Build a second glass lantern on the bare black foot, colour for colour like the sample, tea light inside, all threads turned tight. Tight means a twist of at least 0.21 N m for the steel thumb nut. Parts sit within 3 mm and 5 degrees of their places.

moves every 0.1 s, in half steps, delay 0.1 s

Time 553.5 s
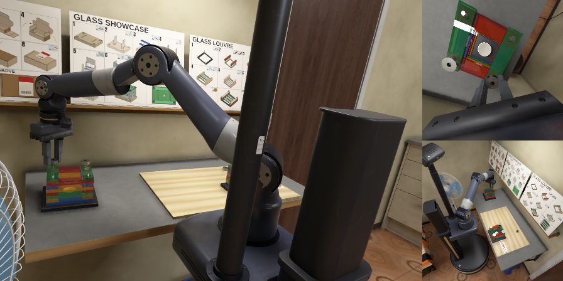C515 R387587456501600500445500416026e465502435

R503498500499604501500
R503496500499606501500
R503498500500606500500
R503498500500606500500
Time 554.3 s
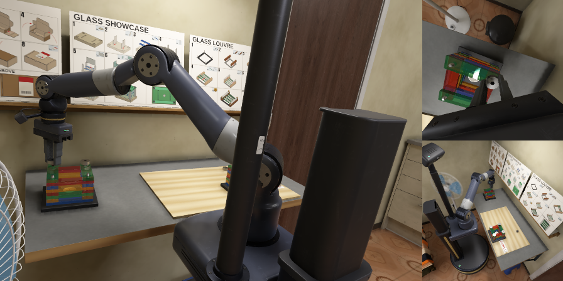C515 R387587457500600500418500558026e465501435

R501498499500606500500
R501496499500606503500
R501496499500600503500
R500496500500562500500
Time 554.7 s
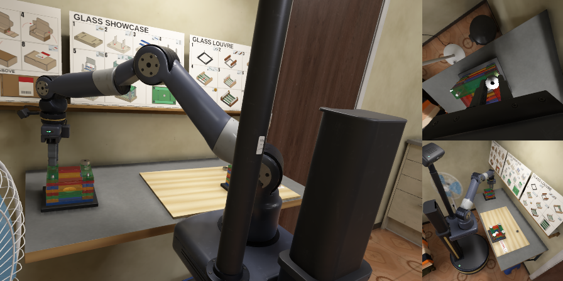C515 R388588456500600500484500599026e465501435

R500496500
hold
hold
R503498500
hold
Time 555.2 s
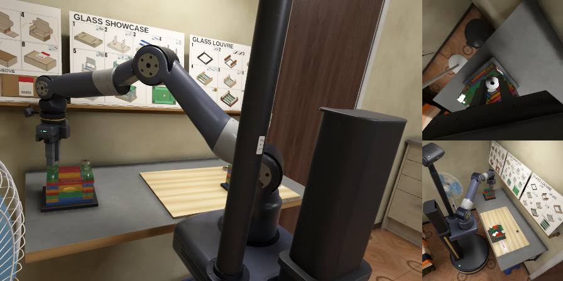C515 R388588456501600500493500600026e465501435

hold
R503498500500500500500
R503498500500500500510
R500496500
hold
R503498500501500501500
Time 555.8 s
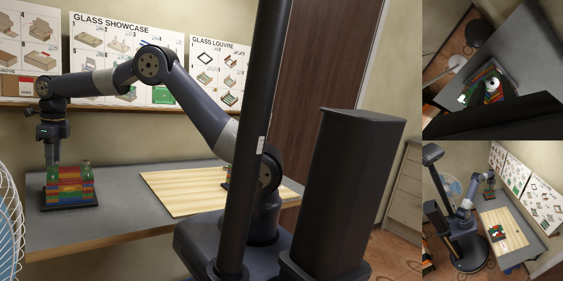C515 R387587456501600500493500600036e465502435

R503498500501484501500
R501498499500440500500
R501498499500406500500
R503498500500394500500
